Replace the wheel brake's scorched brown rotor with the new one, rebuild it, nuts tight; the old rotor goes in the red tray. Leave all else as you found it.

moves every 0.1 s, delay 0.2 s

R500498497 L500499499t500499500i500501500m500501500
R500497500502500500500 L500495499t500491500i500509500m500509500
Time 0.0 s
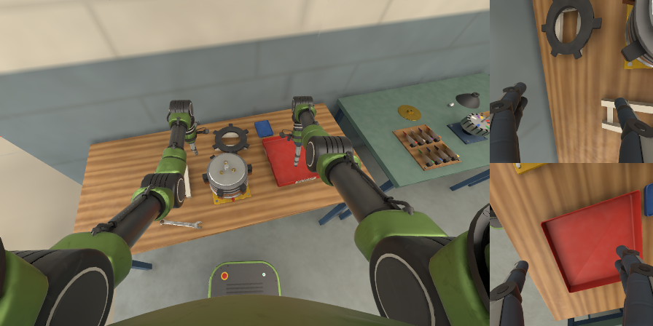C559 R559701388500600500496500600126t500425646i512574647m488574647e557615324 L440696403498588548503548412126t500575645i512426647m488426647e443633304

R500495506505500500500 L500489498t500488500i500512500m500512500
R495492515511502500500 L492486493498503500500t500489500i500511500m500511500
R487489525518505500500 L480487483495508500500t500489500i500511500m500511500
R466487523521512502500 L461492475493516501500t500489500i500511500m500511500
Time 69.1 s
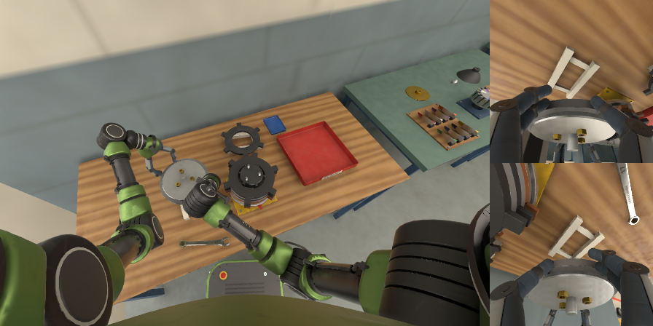C559 R460689325471593521455506411056t500465645i512533646m488543646e542656254 L417690354532592479568494573058t500538645i512463646m488461647e428649277

R493559502i500502500m500493500 L507565493m500507499
R493543502t500499500i500502500 L507550493499500500500
R493528502t500499500 L507535493m500508499
R493513502i500502500m500495500 L507520493
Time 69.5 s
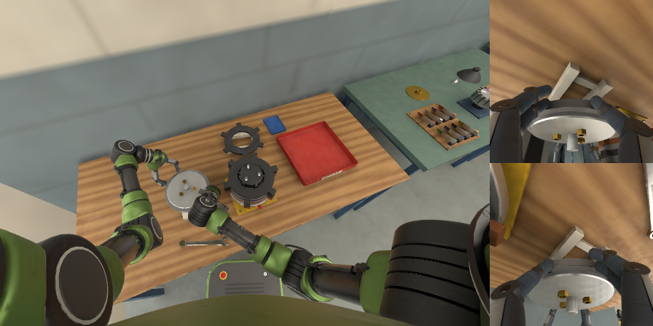C559 R459712325470593520455505411057t500464645i512534646m488542647e542656253 L416712354531593479568494573059t500538645i512463646m488461647e427649277

R493503503502498503500
hold
Rt500501500 L508501494m500508499
R493493503i500499500m500495499
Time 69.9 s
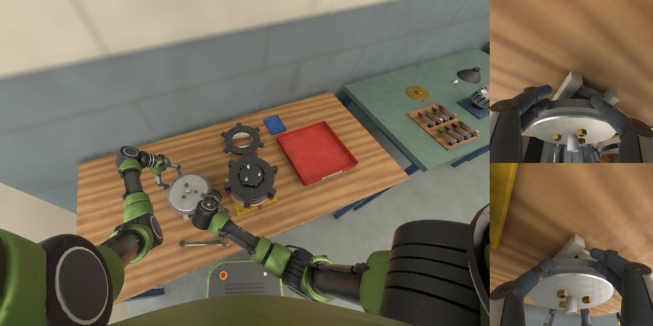C559 R459716325470593520456505411058t500463645i512536646m488541647e543656253 L416716354531593479567494574059t500538645i512463646m488462647e427649277

Rt500502500
R493494504500498502500t500501500m500495500 L508503495497501498500t500506500i500497500m500506499
R494496506497498502500t500499500i500501500m500496500 L509508497494501498500m500505499
R494500507496498502500t500497500i500504500m500497500 L509513498493501498500t500507500m500505500
R493505506t500496500m500498500 L509517497
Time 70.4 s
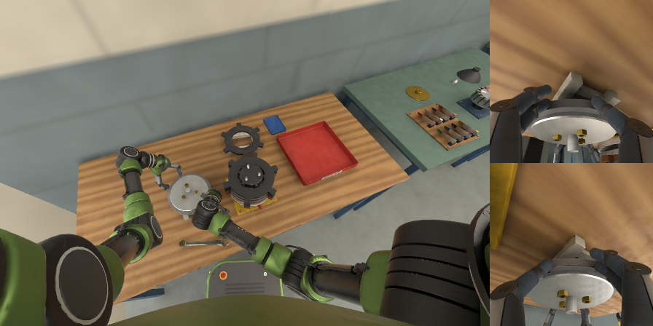C559 R459716325470594519456504411058t500463645i512535646m488541647e542656254 L416717354531592478567495574061t500540645i512461646m488462646e426648278

R493508505 L508517496496501499500m500504500
R493507503t500497501m500498500 L508514494t500505501m500503500
R495504501t500497501 L505508495m500502500
R499502496 L500502497
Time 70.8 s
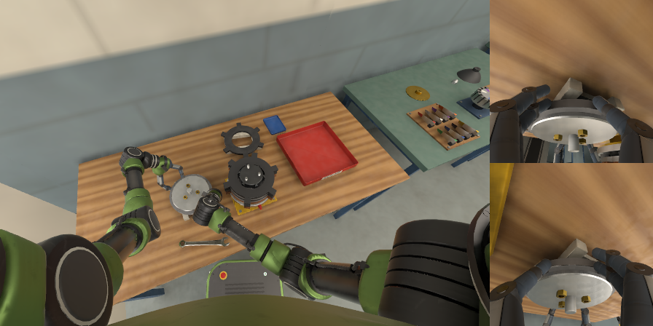C559 R460720325470594515455501410062t500460645i512539646m488541647e541656255 L416722355531591474567498574062t500541645i512461646m488463647e425646282

R504501492 L494498500m500501499
R509499489m500498500 L489496504m500500499
R511495490m500499500 L488493506t500502500m500498500
R509489493t500501500m500501500 L491489505t500498499m500497500
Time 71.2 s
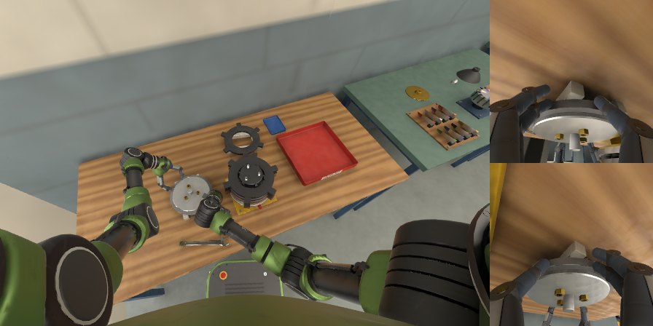C559 R460720324468593517456501410064t500458646i512539646m488539647e543657254 L415723355532591473568498573065t500545646i512461646m488465646e423644285

R505479496m500501500 L496482502t500496499m500497500
R502467498t500501500 L499474499
R502452498 L509468500
R502438498 L523467502
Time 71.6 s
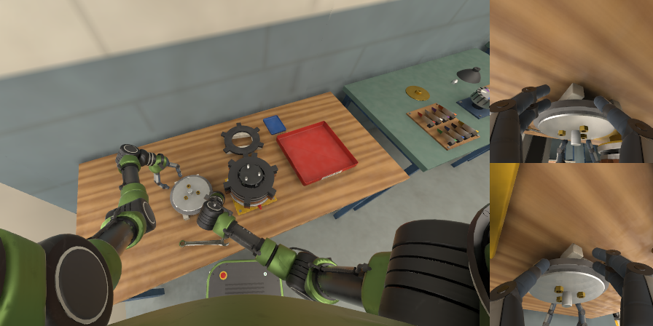C559 R462713323468593516457501410063t500459646i512539646m488539647e546657252 L412717356532591473568498573064t500542645i512461646m488461646e422643286

R509427499 L542467505501501500500t500499500
R521423501500501500500 L557468507
R540430503 L566467509501502500500
R559443505501502500500 L570467509501502500500
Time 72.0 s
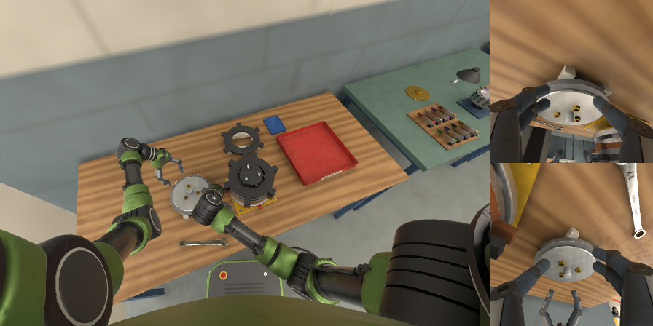C559 R465691323468593517457501410063t500459646i512539646m488539647e546657252 L425707359531591473569498573063t500541645i512461646m488461646e428647282

R574458506502502500500 L572467509501502500500
R584471507502502500500 L572467509502502499500
R588480508502502500500 L572467509
R590485508502503500500 L571467509502501499500
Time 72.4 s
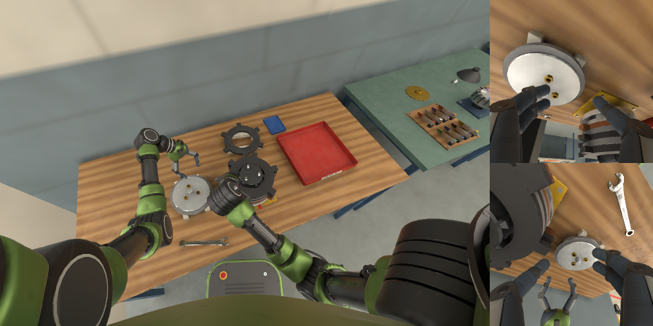C559 R484679325468593518455502411063t500459646i512539646m488539647e555658246 L444698362530591474570497571063t500541645i512461646m488461646e436649280

R590488508503503500500 L570468509502501500500
R590490507 L569469509502502500500
R582498506503503499500 L564471508
R567511505 L556474507
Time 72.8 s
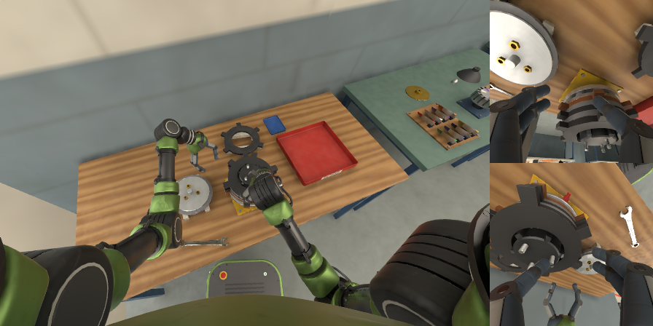C559 R512675328468592521453504412063t500459646i512539646m488539647e563657233 L466688365530592475571496570063t500541645i512461646m488461646e443649281

R547521503 L542482505501501499500
R526525502 L528492503
R512520501 L515499502
R503512499 L507502500
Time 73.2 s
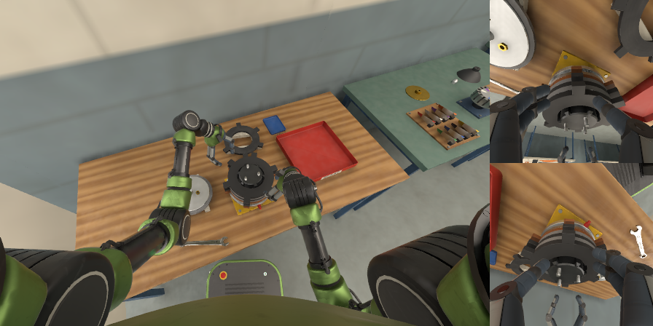C559 R530679330469592523451505413063t500459646i512539646m488539647e562655223 L481682367530592475572495569063t500541645i512461646m488461646e447648284

hold
hold
R500500499
hold
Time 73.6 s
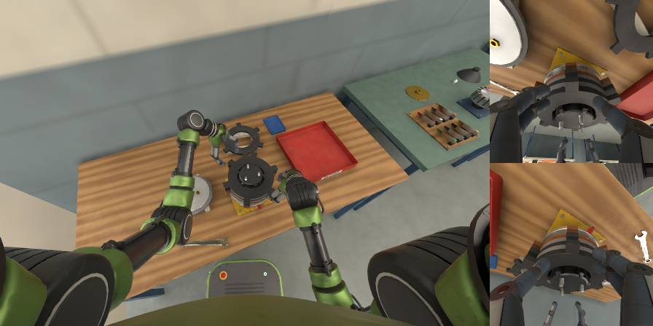C559 R531682330469592523451506413063t500459646i512539646m488539647e563655222 L483682368530592476572494569063t500541645i512461646m488461646e448648284

Rt500503500i500498501m500498500 Lt500497500i500503500m500502500
R499504499t500505499i500497500m500496500 L500503499t500496500m500503500
R499509499500501500500t500503499i500498500m500498500 L500508500t500498500i500502500m500502500
R499518499t500505499i500495499m500495499 L501517500500501500500t500495500i500504500m500504500
R499524499500502501500t500499500i500500501m500500499 L501523500t500500501i500501500m500500501
R499524499i500501500m500501500 L501523499t500501500
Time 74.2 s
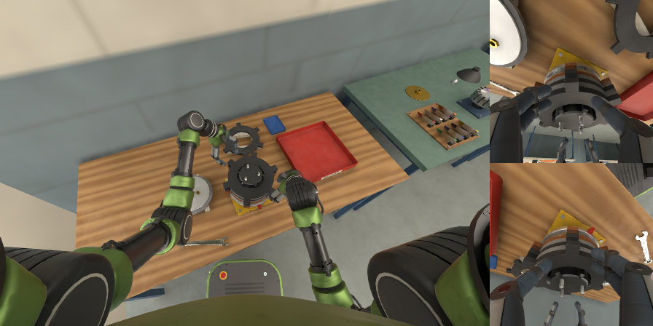C559 R531684330469592523451506413057t500463645i512537646m488537647e563654221 L483684368530592475572494569058t500538645i512463646m488463646e448648284

R500520499 L501519499t500502500i500499500m500499500
R499514500i500501500 L502514498
R497510502 L503510497
R493506504 L506506494
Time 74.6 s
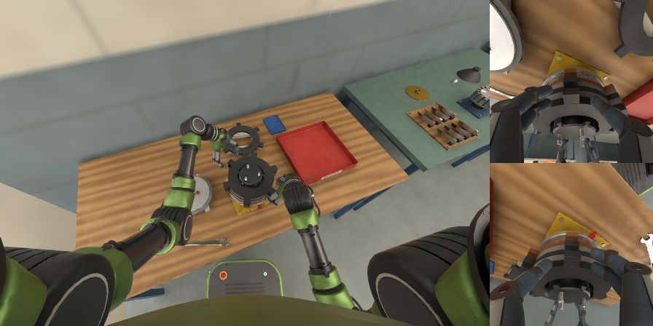C559 R531691330469592524450505414058t500462645i512537646m488537646e563654220 L483691368530592475573495568057t500538646i512464646m488463647e448648284

R490502507 L509503492
R489499508 L511501490
R489498508 L511501490
R491498506 L509501492
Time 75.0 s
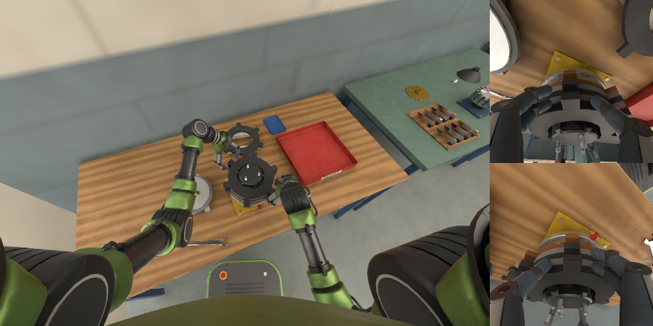C559 R528693332469592524449505414058t500462645i512537647m488537646e563655222 L486693366530592475573494568057t500538646i512464646m488463646e449649282

R492497506m500499500 L508501492
R492494505 L508498492
R493490505t500499501 L508494492
R493482505t500498501m500497501 L508485492
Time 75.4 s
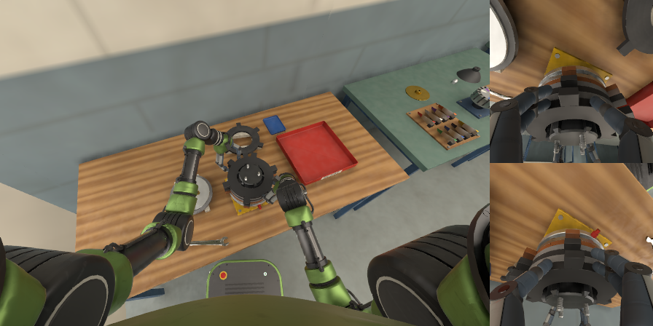C559 R528693333470593523449505414058t500463645i512537647m488539646e563655224 L486693366529593477572494569057t500536645i512464646m488461646e449649281

R493473505m500496501 L508477492t500503501m500503501
R492464505t500497501m500495500 L508468492t500504501
R492458505m500494500 L507463492m500504501
R492455505t500496501 L507459492m500505500
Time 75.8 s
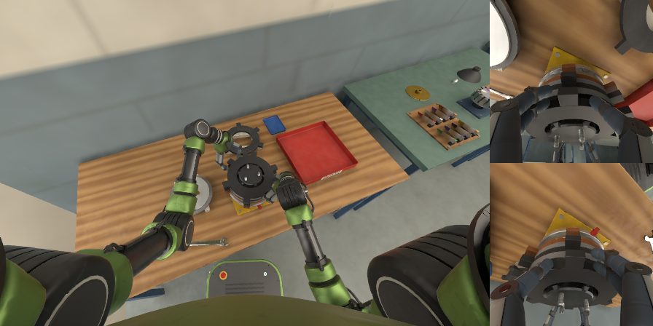C559 R528688333471593522449505414058t500464645i512537647m488540647e563655225 L487687365529593477572494569057t500536645i512464646m488461647e449649281

R489456505m500493500 L504460492t500504500
R474465504502497502500 L488468489498500498500m500506499
R456475503502496502500t500496500m500492499 L468479485498498498500t500504500m500506499
R438485501502494502500t500496500 L448489481498496498500m500506499
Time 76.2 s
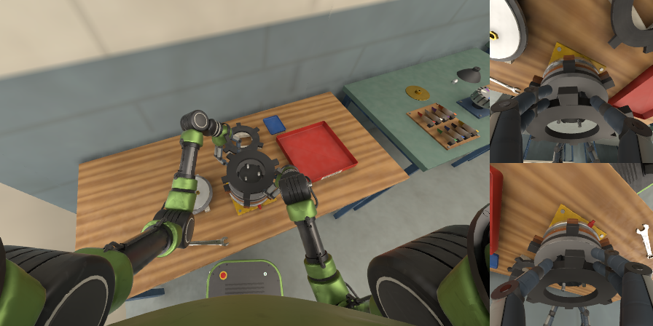C559 R527677333471593522449505414058t500463646i512537647m488539647e561656230 L486676366529593477572494569058t500538645i512464646m488461647e449648283

R426490500502493503500m500492499 L435495478498495498500m500506500
R419493499502492503500 L429498477498495498500m500506500
R417493499502492503500 L427500477498495499500
R416494499502492503500m500492499 L427501477498495499500t500501501m500506500
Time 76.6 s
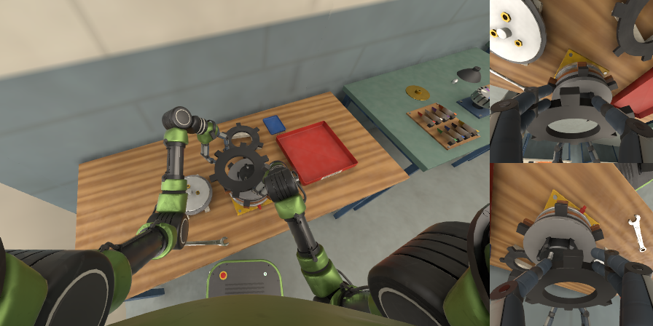C559 R509673332470593521455505411059t500462646i512537647m488538647e560658239 L465672362531593479568494573059t500540645i512464646m488462646e442650279

R416495499502492503500 L427502478498495499500
R417499499502492503500 L428505478498495498500
R418504499502492503500m500492499 L429511478498495498500t500500501
R421515498502493504500m500491499 L433522478498496498500m500507500
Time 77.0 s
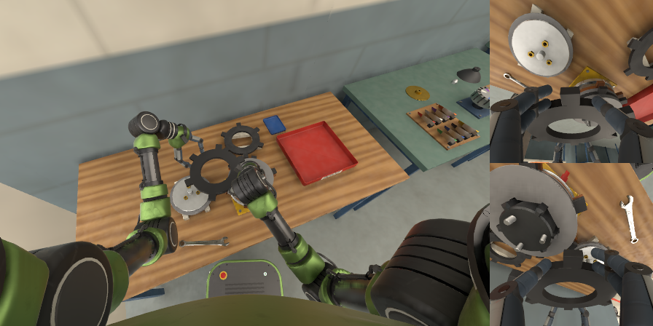C559 R485673330469593518461505408059t500461645i512537647m488538646e552658249 L440672357532593482562494578059t500539646i512464646m488462647e435651275

R427527499502493504500 L440534479498496499500
R443543500 L458550483
R461555501 L477562486t500499500
R477560502t500499501m500491500 L494567489
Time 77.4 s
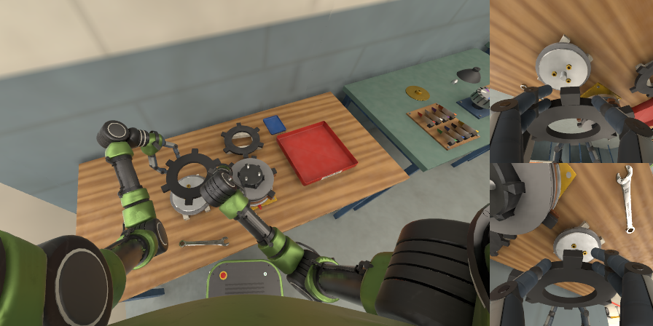C559 R465681329468593516467505406059t500461645i512537647m488538646e544657254 L418681353533593484556494582059t500539646i512464646m488462647e429651273

R486557502 L504565491
R490547503t500499500 L508555492
R491537503m500490499 L509545493t500499499m500508499
R491526503m500489499 L509534493
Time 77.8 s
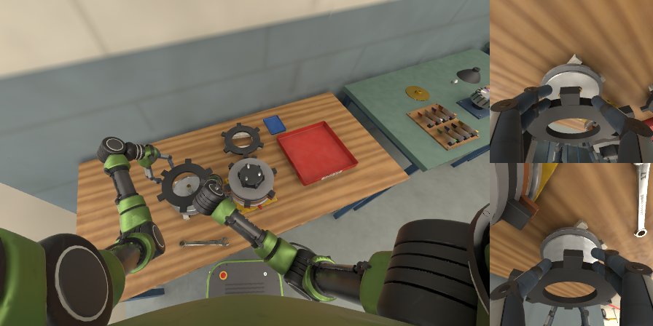C559 R461699329467593516468505405059t500462646i512537647m488538647e545657253 L414698352533593484556494583059t500539646i512464646m488462647e429651271

R491518503502499503500 L509526493
L510516493t500498500
R491501504 L510509493m500508499
Rm500489499
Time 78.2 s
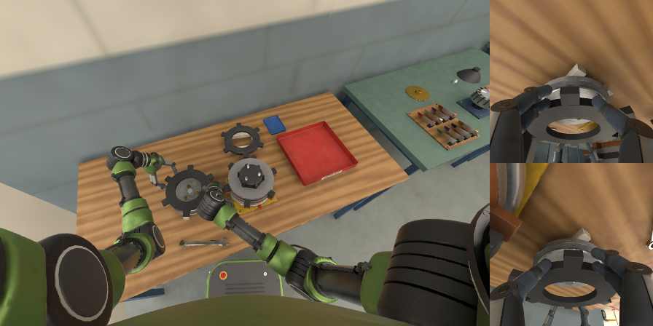C559 R461709328467593516469505405059t500461645i512537647m488538647e545657253 L414709352533593484556495583059t500539645i512464646m488462647e429651271

R491495504 Lt500497500
Rm500489498
Rt500500501 Lt500497501m500509498
R492496504501499504500t500497501i500502500m500491499 L510503494498501498500t500500501i500497500m500506499
R493499504500499504500t500497500m500492499 L512507494497502498500
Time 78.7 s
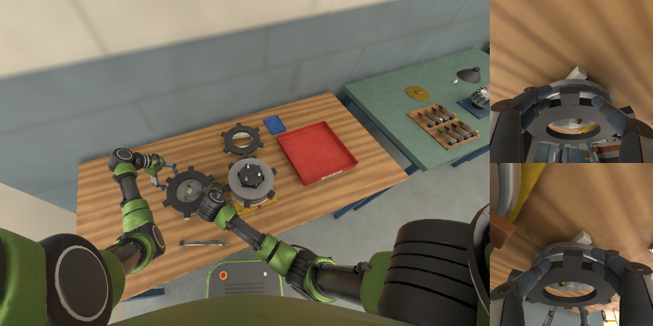C559 R461710328467593516469505405059t500461645i512537647m488538647e545657253 L414710352533593484556495583059t500539645i512464646m488462647e429651271

R494504504t500497500i500502500 L512512493m500505499
R493508504500499504500t500497500m500493499 L512516493497502499500
R492510504m500494499 L511518493t500501500
R492508504t500497500 L510515493m500504499
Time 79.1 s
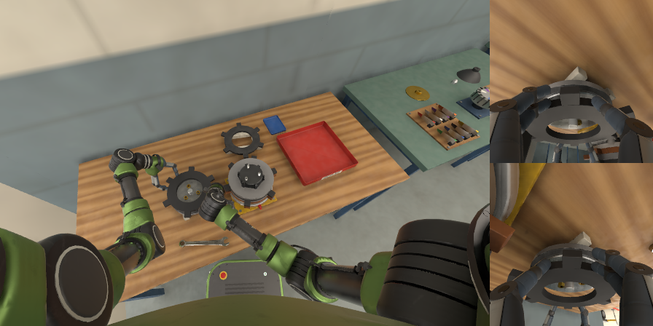C559 R462712328467593515469504405061t500460646i512539647m488537647e545657253 L414712352533593483556495583060t500539646i512461646m488462646e429651272

R494504503m500495499 L507510495498502498500
R499502500t500497500 L502504497
R504500497m500496500 L496500500t500501501m500503500
R510498494m500497500 L491497503
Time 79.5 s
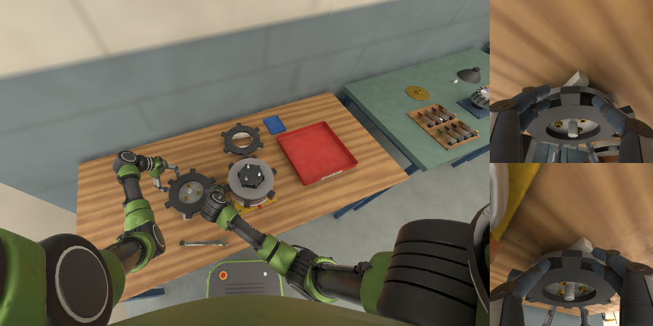C559 R462716328466593514469503405061t500460645i512539647m488537646e546657253 L415716352533593482555496583061t500540645i512461646m488462646e429651272

R513494494m500498500 L489494504m500501500
R511489495t500501500m500503500 L491490504m500497501
R506478497t500502500m500505500 L496483501t500500499m500496500
R503467498 L499475500m500496500
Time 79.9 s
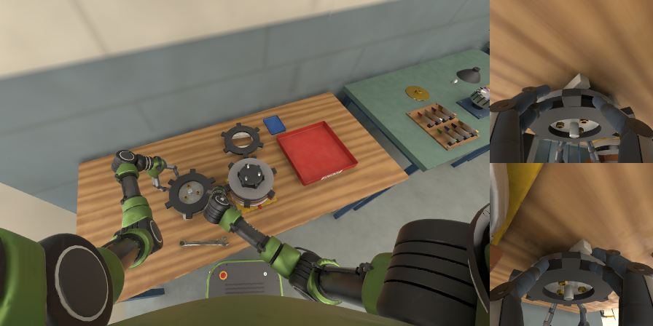C559 R464715327464592515469504405062t500457645i512539647m488535646e549657251 L412715353534592481557497582061t500541646i512461646m488464646e426649276

R502452498 L508470501501501501500m500498500
R501436499 L524471504502503503500
R509426499499501499500 L542474507502506505500
R523423500498501497500 L558477511503508507500
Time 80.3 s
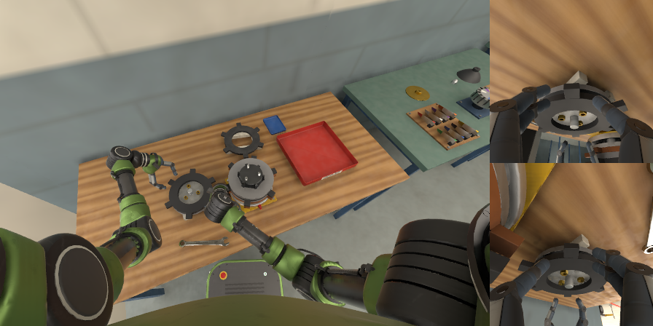C559 R465704327464592515469504405063t500459646i512539647m488539646e550657250 L412708353533592481557496582063t500541645i512461646m488461646e427650274

R544431502497501494500 L568478513504509508500
R563446503495501491500 L573479514505509509500
R578462504494502489500 L575479514506509509500
R586476504493502488500 L575479513506510509500
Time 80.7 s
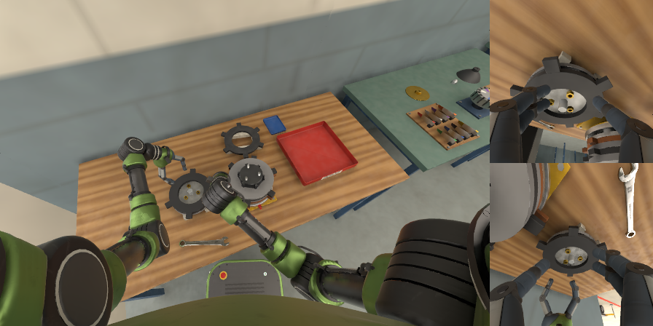C559 R473681328467593514468503405063t500459646i512539647m488539646e550657251 L429701357524595482564498577063t500541645i512461646m488461646e436652273

R590484504493503488500 L575479513506510508500
R591490504493503487500 L574478513506510508500
R591497504493503487500 L573479513507509507500
R589508504492503487500 L572480513507509507500
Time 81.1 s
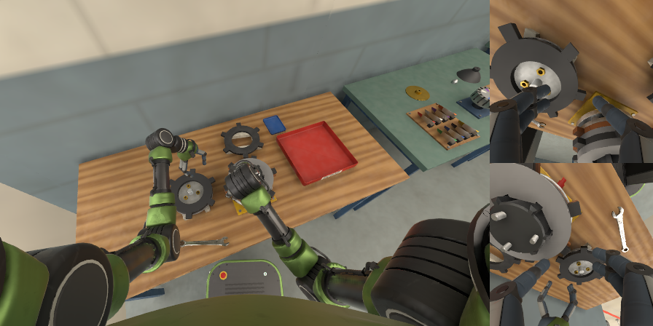C559 R502673329480598507466500406063t500459646i512539647m488539646e554658248 L455694363511598486573501568063t500541645i512461646m488461646e443652273

R577522504493502489500 L566482512506508506500
R556538503495502492500 L557484510506508506500
R534544501497501494500 L543490507504506504500
R517539499 L529497504503504503500
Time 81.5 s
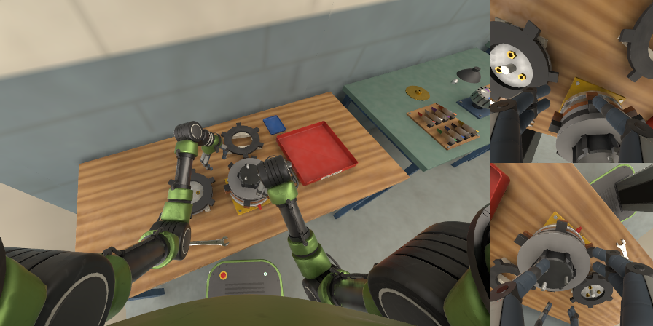C559 R525676331491600500464497407063t500459646i512539647m488539646e557658243 L474689367503600491578503562063t500541645i512461646m488461646e450651277

R506526499 L515502502
R502514499
R500506499501500500500
L500500499
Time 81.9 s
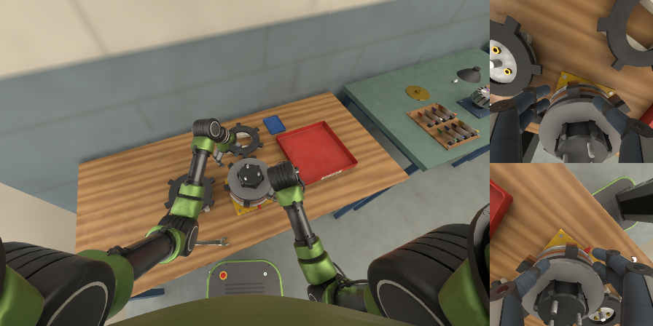C559 R531688331495600498463496407063t500459646i512539647m488539646e558658239 L483688368499600494581504559063t500541645i512461646m488461646e452650278

hold
hold
R499504499t500504500i500496500m500496501 L501504499t500496500i500504500m500504500
R499511500t500505500i500495500m500495500 L501511499501501500500t500495500i500505500m500505500
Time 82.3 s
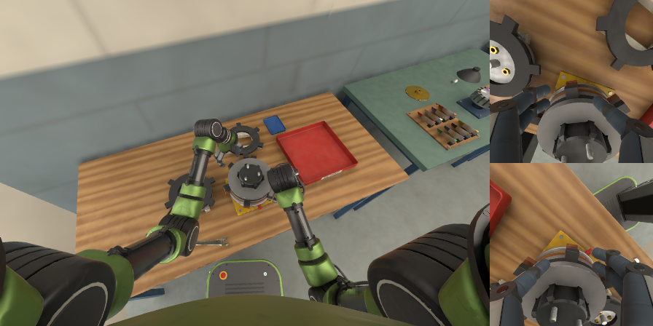C559 R532689331495600499463497407063t500459646i512539647m488539646e558658238 L483688369500600495581504559063t500541645i512461646m488461646e453650278

R498521501t500505500i500495500m500495500 L502522499t500495500i500505500m500505500
R498529501t500505500i500495500m500495500 L503529498501501499500t500495500i500505500m500505500
R497528501t500505500i500495500m500495500 L503529498t500495500i500505500m500505500
R497523501t500505500i500495500m500495500 L503524497t500495500i500505500m500505500
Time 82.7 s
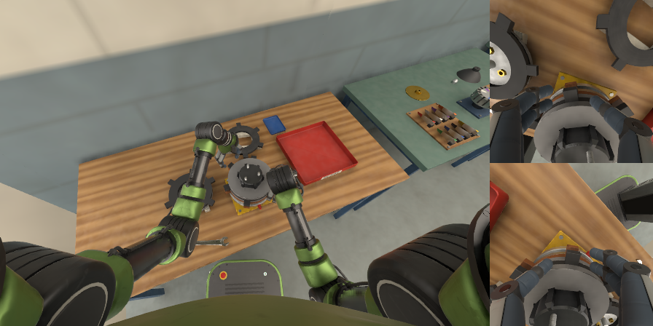C559 R531694332495600499463497407052t500464646i512534647m488534646e559657238 L484694369500600495581503558052t500535645i512466646m488466646e453651277

R498514501t500505500i500495500m500495500 L502515497t500495500i500505500m500505500
Rt500505500i500495500m500495500 Lt500495500i500505500m500505500
R499502499t500505500i500495500m500495500 Lt500495500i500505500m500505500
Rt500505500i500495500m500495500 Lt500495500i500505500m500505500
